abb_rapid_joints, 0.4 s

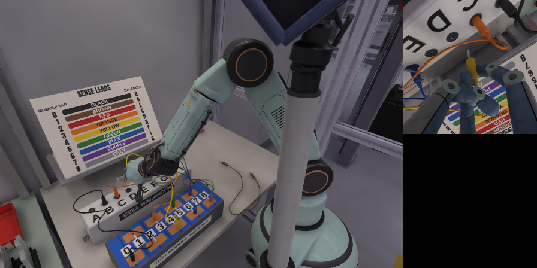R joints -50 24 121 -111 35 119, 437 359 172, 74 15 -65, 54 44 72, 19, tips 0 28 100, 13 11 147, 1 -6 134. Torso joints 279. Base. Camera -166 573 742, 61 -58 -54, -68 -73 3
MoveAbsJ [-50.0,23.8,120.6,-111.1,34.7,118.8], vmax, fine, tool0;
g_MoveTo 18.5;
Set_thumb [0.0,28.0,100.4];
Set_index [13.3,11.1,146.6];
Set_middle [0.7,-6.4,134.3];
Set_torso [278.9];
Set_base [0.0,0.0,0.0];

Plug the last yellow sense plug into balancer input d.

MoveAbsJ [-49.4,26.7,120.6,-116.4,35.5,124.3], vmax, fine, tool0;
g_MoveTo 3.8;
Set_index [2.4,1.1,139.9];
Set_middle [7.1,-1.0,133.5];
Set_base [0.1,0.0,0.0];
